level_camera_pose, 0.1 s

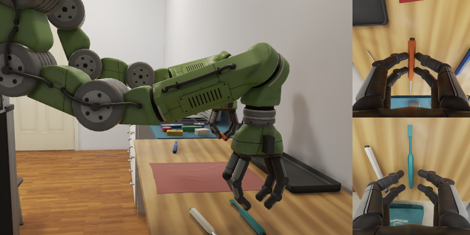R 158 255 611, 0 100 0, 98 0 21, 28, tips 18 -22 146, 18 22 146, -18 22 146, -18 -22 146. L 176 247 1170, 2 100 1, -99 2 -10, 12, tips 18 15 146, 18 -13 145, -18 -14 146, -18 14 145. Base. Camera 312, 0 16 99, 100 -3 0
R540564403500600500598500521028t500500500i500500500m500500500r500500500 L544562543502600501401502490012t500500500i500500500m500500500r500500500 B500500500

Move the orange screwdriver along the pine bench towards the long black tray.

Ri500499500m500499500r500501500 L542562528500600501401500489000t500496499i500506498m500506498r500494498
